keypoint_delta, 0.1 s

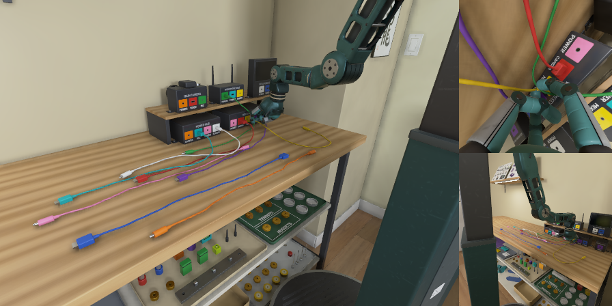R 119 337 1061, -47 71 53, -47 -71 52, 18, tips 0 30 106, 10 6 151, -9 5 151. Base. Camera 370, 0 42 91, 100 -1 0

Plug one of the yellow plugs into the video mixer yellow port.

R500499500497498502502504497t500500500i482489487m519489486 B500500500
